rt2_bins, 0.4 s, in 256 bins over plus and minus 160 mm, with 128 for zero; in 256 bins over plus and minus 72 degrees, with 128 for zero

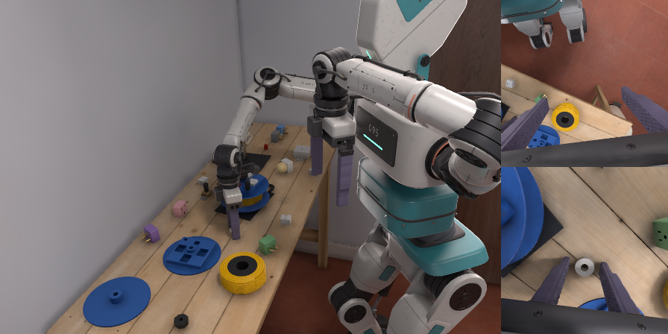R 510 -165 12, 0 0 -100, 0 100 0, 53. L 338 158 325, 0 0 -100, 0 100 0, 128. Base. Camera 659 887 794, -18 -86 -47, -97 23 -7

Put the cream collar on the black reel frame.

0 128 128 128 128 128 128 255 128 128 128 128 128 128 0 128 128 128
